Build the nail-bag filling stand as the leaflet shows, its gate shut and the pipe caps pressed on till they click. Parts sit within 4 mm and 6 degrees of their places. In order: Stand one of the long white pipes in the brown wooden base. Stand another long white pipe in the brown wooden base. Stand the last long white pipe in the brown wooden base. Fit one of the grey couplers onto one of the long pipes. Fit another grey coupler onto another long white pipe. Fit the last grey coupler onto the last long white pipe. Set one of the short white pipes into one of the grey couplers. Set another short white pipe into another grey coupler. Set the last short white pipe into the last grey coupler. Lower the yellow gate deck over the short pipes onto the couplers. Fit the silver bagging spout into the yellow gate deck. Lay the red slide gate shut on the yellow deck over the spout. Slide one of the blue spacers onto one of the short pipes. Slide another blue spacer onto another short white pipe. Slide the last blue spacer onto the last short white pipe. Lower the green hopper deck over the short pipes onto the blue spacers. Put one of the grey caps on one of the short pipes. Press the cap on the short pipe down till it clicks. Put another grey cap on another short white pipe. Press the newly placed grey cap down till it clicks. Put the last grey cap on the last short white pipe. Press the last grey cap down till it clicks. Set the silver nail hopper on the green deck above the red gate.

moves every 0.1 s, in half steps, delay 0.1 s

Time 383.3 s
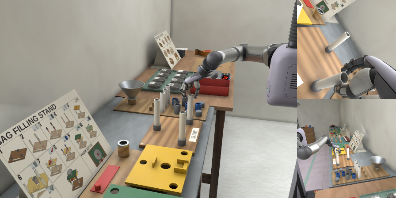C522 R547615547499600501401499512035t512514605i520562606m505562606r492536548e621577600

R477482571498492498500e539490510
R471512593498488498500r500500503e547498509
R467534606500488498500r500500502e545508507
R465550608500486500500
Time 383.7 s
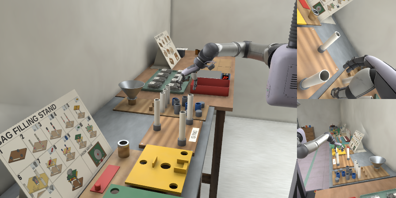C522 R544610557500600501400500508051t513508605i520571605m505571605r492534554e626574601

R467564604500486500500
R471578593500486500500
R479590572500488500500
R486594548500490500500
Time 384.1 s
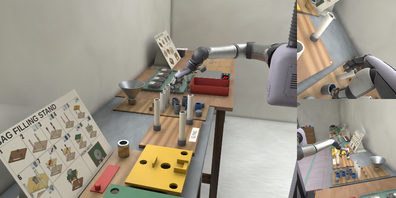C522 R538620575501600500400501500051t513507605i520571605m505571605r492534555e631576602

R492582525
R496562510502496500500
R500536500
hold
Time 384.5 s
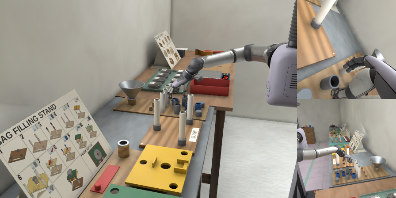C522 R536634582501600500400501495051t513507605i520571605m505571605r492534555e631579601

hold
hold
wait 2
Re496486501
Re493474503
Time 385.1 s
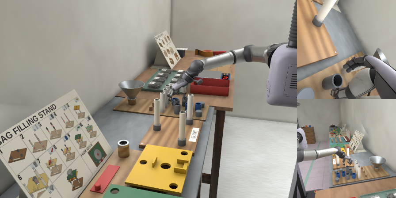C522 R536636581501600501400501495051t513507605i520571605m505571605r492534555e630579601

Re493462505
Re490464502
Re493462503
Re488466500
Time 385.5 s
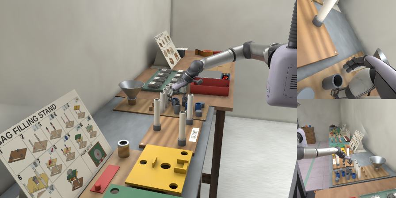C522 R536636581501600501400501495051t513507605i520571605m505571605r492534555e629574602

hold
hold
hold
hold
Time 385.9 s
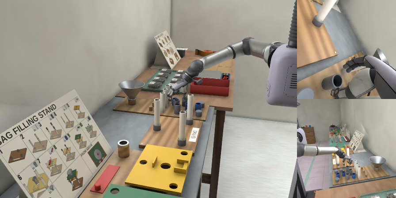C522 R536636581501600501400501495051t513507605i520571605m505571605r492534555e628570602

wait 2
R502516502t500505500i499495500m500495500
R501534504500500502500
R502548502i500495500m500495500
R500548500t500504500i500495500m500495500
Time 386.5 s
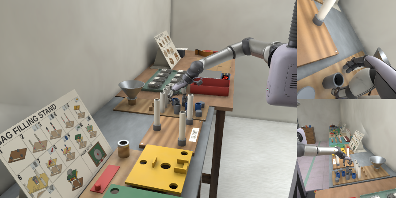C522 R536638582501600501400501495045t513510605i520568605m505568606r492534555e628571602

R500534498t500504500i500495500m500495500
Rt500504500i500495500m500494500
Rt500504500i500495500m500494500
Rt500504500i500495500m500494500
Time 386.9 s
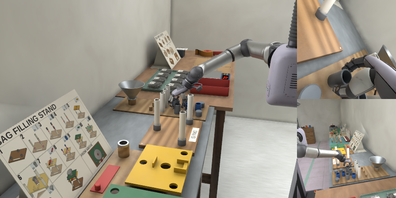C522 R536645582500600500400500495034t513515605i520562605m505562606r492534555e626572601

Rt500505500i500495500m500494500
Rt499500500i500495500m500500499
Rt500505499i500499500m500498499
Rt501511498i499498499m500495498r500500498
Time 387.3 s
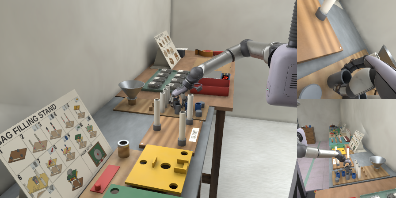C522 R536645582500600500400500495029t513516605i520557606m505557606r492534555e626572601

Rt501515497i499496499m500493498
R500494498t501511498i499496499m500495498r500500497
R500476498t501511498i500494499m500493498
R499454494r500500498
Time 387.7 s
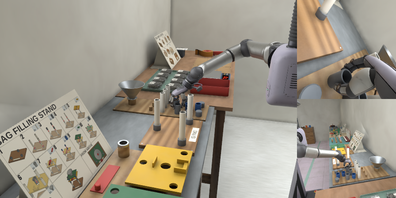C522 R536645582500600500400500495027t513518605i520558605m505558605r492534553e626572601

R491422480500504500500t501512498r500500498
R481398465500506500500r500500498
R470386445500508500500t501513497r500500498
R460386431500508500500r500500498e459472492
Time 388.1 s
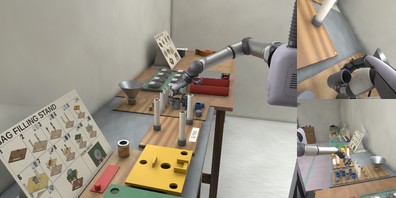C522 R535634580500600500400500496027t513518605i521557605m506557605r492534551e627569602

R454392418500510500500r500501498
R451398411500510500500t501513497i498494498m499493498
R448404407500510500500r500501499
R446406405500510500500t501514497i499493498r500501499
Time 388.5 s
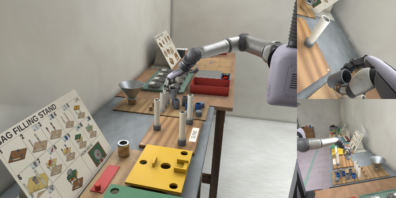C522 R528616568500600500400500502027t513518605i520557605m505557606r492534548e619564600

R444410402500510500500m500492497e414460456
R443414400500508500500r500501499e413462448
R441422396500508500500e414462440
R441436396500508500500t501515496e415464432
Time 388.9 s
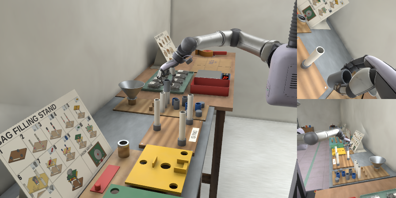C522 R519601552500600500400500507027t513518605i520557605m505557605r492536547e604557593

R450466405500508502500e423476433
R459500423
R475530452
R488544476
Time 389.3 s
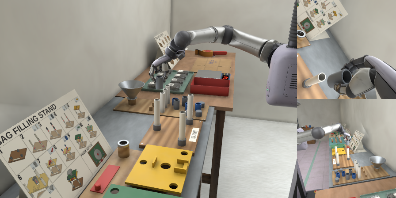C522 R509594536500600500401500512026t513518604i520557605m505557605r492536547e591552582

R497536491500500500500
hold
hold
hold
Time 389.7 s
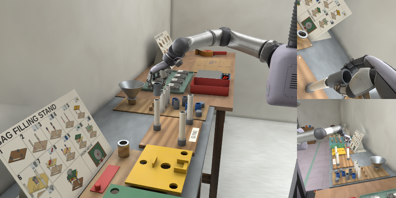C522 R508600533500600500401500512026t513518604i520557605m505557605r492536547e589554580

hold
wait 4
R502502498502500500500
R500506498504500503500
R501510496
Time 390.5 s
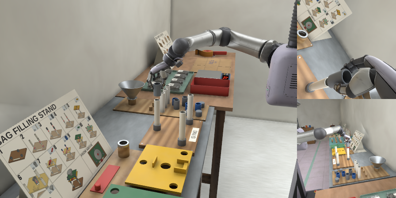C522 R508600533500600500401500512026t513518604i520557605m505557605r492536547e589554580

R501512496
R503512496
R502512498
R500512498
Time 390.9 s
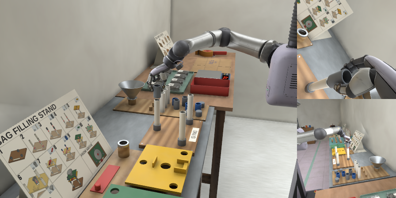C522 R508602533499600501401499512026t513518604i520557605m505557605r492536547e589555580

R500512498
R500512498
R500512498
R502512498
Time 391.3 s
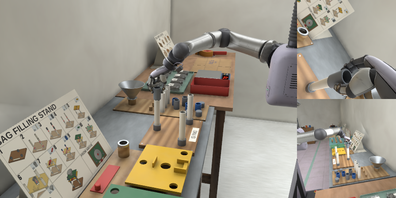C522 R508605533499600501401499512026t513518604i520557605m505557605r492536547e588556580

R502512498
R503512496e500510502
R500512498e500512502
R500512498e500512502
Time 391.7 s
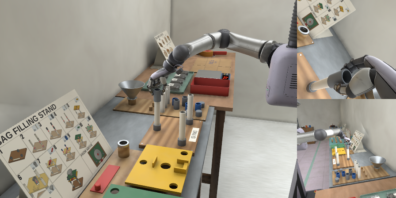C522 R508607533499600501401499512026t513518604i520557605m505557605r492536547e588556580

R500512498
R500512498
R501512496
R501512496t500515497i498492498
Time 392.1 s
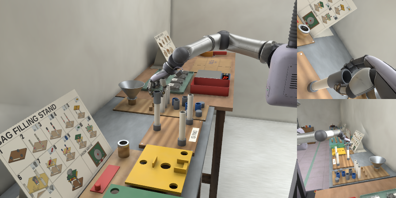C522 R508609533499600501401499512026t513518604i520557605m505557605r492536547e588558580

R502512498
R502510498
hold
hold
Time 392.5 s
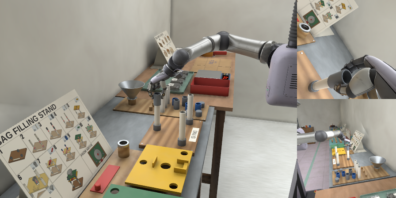C522 R508612533499600501401499512027t513518604i519557605m505557605r492536547e588559580

hold
R500498498t501512498i499494499m500494499
R500494498t500504500i500498500m500498500
R500476498t500499500i500501500m500501500
R502454498t500498500i500502500m500502500
R509432509502496502500t500497500i500503500m500503500
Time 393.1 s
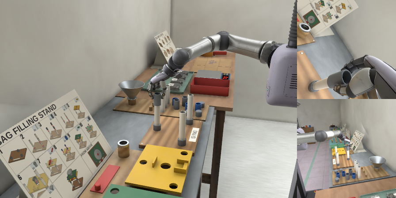C522 R508611533499600501401499512029t512516605i520558606m505558606r492536547e588559580

R516422525502492500500t500496500i500504500m500504500e529474523
R534436556500482500500t500491500i500511500m500512500r500499504e555486547
R550462585500472498500t500493500r500498505e577506565
R562492607500466500500m500508499r500498506
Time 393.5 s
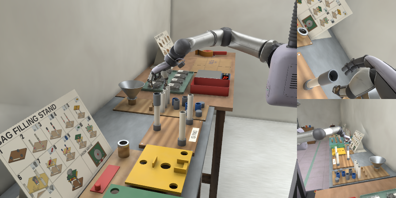C522 R510600537499600502400498508039t512511605i520564606m505564606r492536548e592554583

R567512616500462500500t500499500i500503500r500499504
R569524616500462500500r500500503
R567532614500460498500r500500502
R566538611500460498500
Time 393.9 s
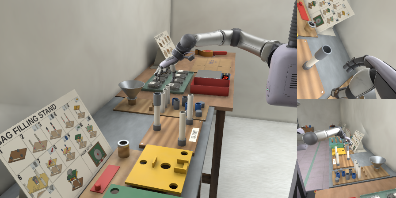C522 R520600556498600501401498487051t512507605i520571606m505571605r492534554e610558595

R564542611500460498500r500500501e587536528
R564544611500462498500e580534521
R564548611500462498500e569532515
R564552611500460498500e557524509
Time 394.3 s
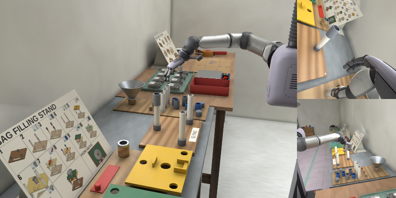C522 R531607575499600500406499465051t512507605i520571606m505571605r492534555e625564601

R562556609500460500500e543522507
R561562605500460500500e528520502
R557570600500462500500e514522500
R549582587502468498500
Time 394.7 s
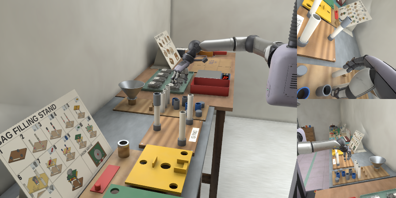C522 R542616594500600499416499445051t512507605i520571606m505571605r492534555e633567602

R540590571502476500500
R526584542502484500500
R515568521
R505542505
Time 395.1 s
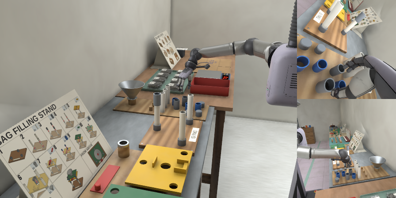C522 R549631607500600499426499433051t512507605i520571606m505571605r492534555e633571602

hold
hold
hold
hold
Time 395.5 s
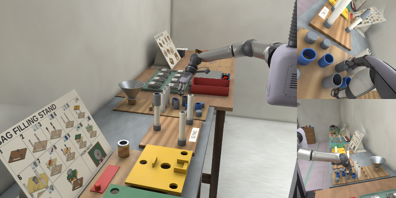C522 R550636608500600500427500432051t512507605i520571606m505571605r492534555e632573602

hold
hold
R498498498
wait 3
R500516498t500503500i500497500m500496500
R501534496t500504500i500496500m500495500
R501548496i500496500m500495500
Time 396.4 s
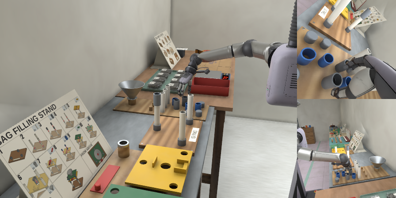C522 R550637608500600500427500432048t512509605i520570606m505570605r492534555e632573602

R500546498t500504500i500495500m500495500
R500532498t500504500i500495500m500495500
R500516498t500504500i500495500m500495500
Rt500504500i500494500m500495500
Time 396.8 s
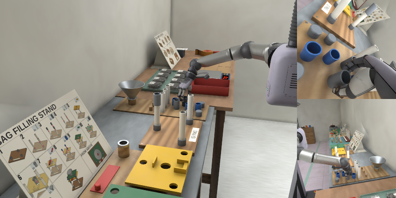C522 R550645608500600500427500432038t512513605i519564606m505563605r492534555e630575602

Rt500505500i500494500m500495500
Rt500505500i500494500m500495500
Rt500502500i500494500m500495500
Rt500504499i500497499m500499499
Rt501510498i500496499m500498499r500500499
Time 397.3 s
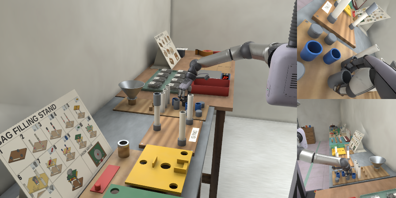C522 R550645607500600500427500432029t512516605i520557606m505558606r492534555e629575601

Rt501517496i499494498m500496498r500500497
R500494498i499493498m500494498
R500478498t501516497i499491498m500493498
R501456496500502498500r500500498
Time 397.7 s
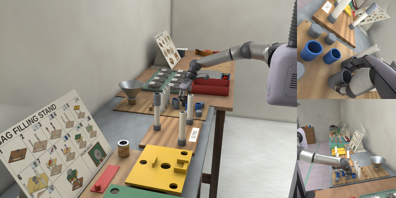C522 R550645607500600500427500432027t512518604i520557606m505558605r492534553e629575602

R499426484500506498500r500500498
R497402469500510500500r500500498
R492392446500516500500
R491392428500520500500r500500498
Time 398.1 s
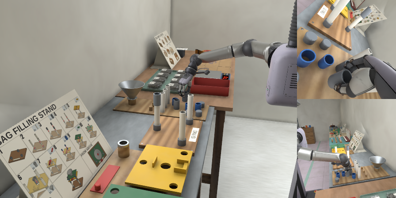C522 R549635606500600500425500434027t512518605i520557606m505558605r492534551e633572602

R488400409500522500500e530482503
R486408399500522500500e520486503
R482418392500522500500t502516496r500501498e506490501
R481422388498522500500
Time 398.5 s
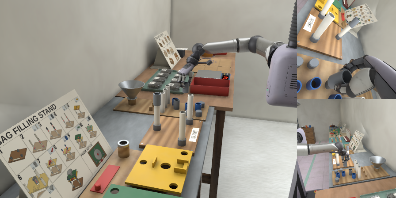C522 R547618592500600500418501443027t512518605i520557606m505558605r492534549e638568603

R482430382498522500500
R482434380498522502500
R483438378500522500500t502515496r500501499
R481442378500522500500
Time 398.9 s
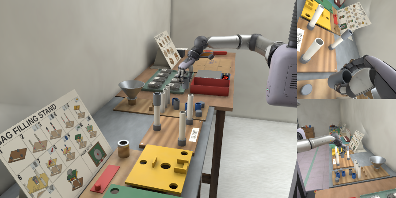C522 R544606573500600500411500454027t513518605i520557606m505558605r492535547e636565602

R481444376500522500500
R481446374498524500500e424470484
R482450372498524502500
R482452372498524502500
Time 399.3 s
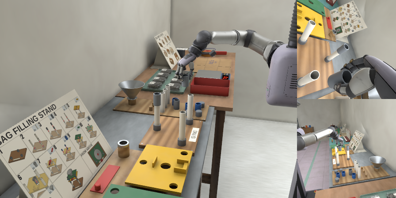C522 R541596553500600501406501465027t513518604i520557606m505558605r492536547e625560601

R480456371498522502500
R480460369500522500500e397454445
R480466367500522500500
R481474365500522500500
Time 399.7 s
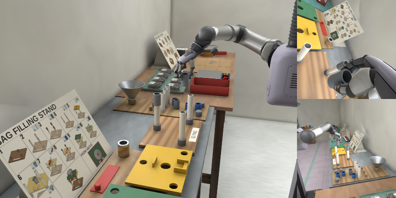C522 R538589532500600500402500478027t513518604i520557606m505558605r492536547e609552594

R480490367498522500500e401460410
R482510372500522500500e406472404
R484542392e422494417
R488566419500508502500e441514438
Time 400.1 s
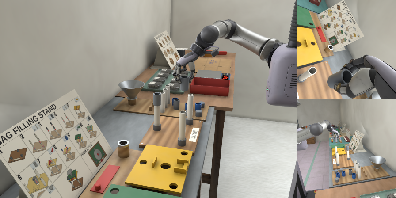C522 R534587510501600500400501491027t513518604i520557606m505558605r492536547e592545580

R493574452e463526466
R499564480e478528484
R501540494
R502520498
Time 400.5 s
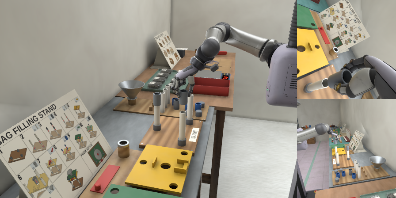C522 R532598499500600500400500495027t513518604i520557606m505558605r492536547e584548572

hold
hold
Rt500515497i498491497
hold
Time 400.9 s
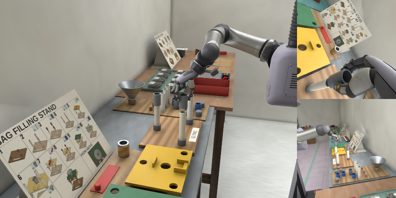C522 R533600499500600500400500494027t513518604i520557606m505558605r492536547e583549572

hold
R500498498500502500500
R502498498
hold
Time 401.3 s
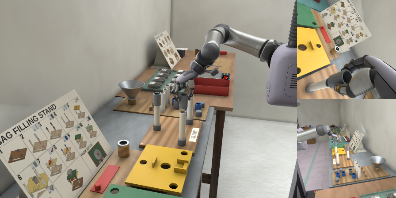C522 R533600499500600500400500494027t512518605i520557605m505557605r492536547e583549572

R502500498
hold
hold
R500502498
R498506498502500500500
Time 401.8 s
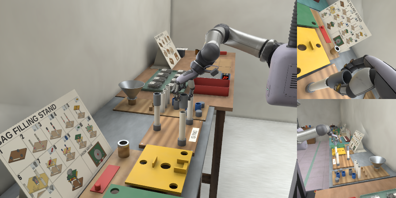C522 R533600499500600500400500495027t512518605i520557605m505557605r492536547e583549572

R498510498504500501500
R499512496
R500512498
R500512498
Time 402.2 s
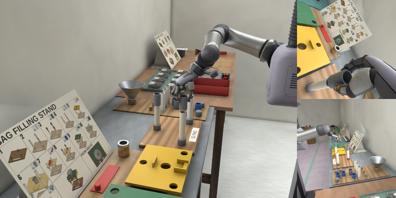C522 R532602499500600501400500495027t512518605i520557605m505557605r492536547e583550571

R500512498
R500512498
R500512498
R500512498
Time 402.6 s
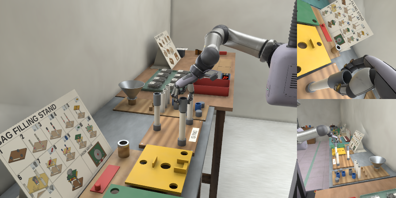C522 R532604499500600501400500495027t512518605i520557605m505557605r492536547e582550571

R502512498
R502512498
R502514498
R500514498
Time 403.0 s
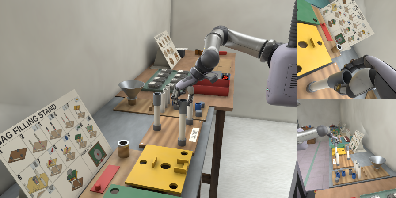C522 R532606499499600501400500495027t512518605i520557605m505557605r492536547e582551571

R500514498
R500512498
R500512498
R502512498
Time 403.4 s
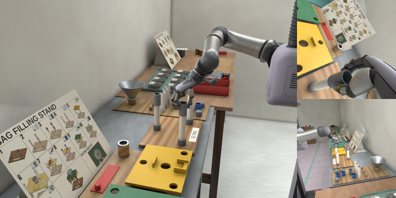C522 R532609499500600501400500495027t512518605i520557605m505557605r492536547e582552570

R502512498
R500512498
R500510498e498514502
hold
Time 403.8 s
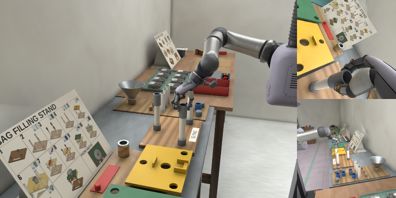C522 R532611499500600501400500495027t512518605i520557605m505557605r492536547e581553570

hold
hold
Rt502513497i499493498m500494498
R500494498t501505499i500497499m500498499
